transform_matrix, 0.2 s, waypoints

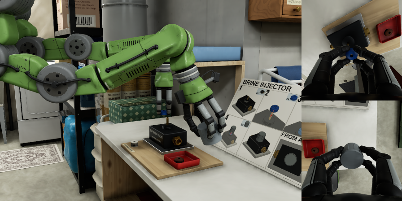R 554 -373 174, 35 -13 -93, 2 -99 14, 35, tips 18 -26 146, 18 25 146, -18 25 146, -18 -25 146. L 585 -36 154, -1 0 -100, -41 -91 1, 7, tips 19 11 145, 18 -12 146, -18 -11 145, -18 10 145. Base. Camera 108 -1000 403, 40 90 -19, 91 -40 -1
right matrix: 0.936 0.022 0.352 0.554 0.071 -0.990 -0.126 -0.373 0.346 0.143 -0.927 0.174; gripper: 0.035; thumb: 0.018 -0.026 0.146; index: 0.018 0.025 0.146; middle: -0.018 0.025 0.146; ring: -0.018 -0.025 0.146
left matrix: 0.912 -0.410 -0.006 0.585 -0.410 -0.912 -0.004 -0.036 -0.004 0.006 -1.000 0.154; gripper: 0.007; thumb: 0.019 0.011 0.145; index: 0.018 -0.012 0.146; middle: -0.018 -0.011 0.145; ring: -0.018 0.010 0.145
base: 0.000 0.000 0.000

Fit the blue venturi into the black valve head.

right matrix: 0.936 0.022 0.352 0.554 0.071 -0.990 -0.125 -0.373 0.346 0.142 -0.927 0.174; gripper: 0.020; thumb: 0.018 -0.009 0.141; index: 0.023 0.000 0.136; middle: -0.013 0.001 0.137; ring: -0.013 0.000 0.136
left matrix: 0.912 -0.411 0.002 0.603 -0.411 -0.912 -0.004 -0.030 0.004 0.003 -1.000 0.149; gripper: 0.000; thumb: 0.018 0.008 0.144; index: 0.018 -0.009 0.145; middle: -0.018 -0.008 0.144; ring: -0.018 0.008 0.144
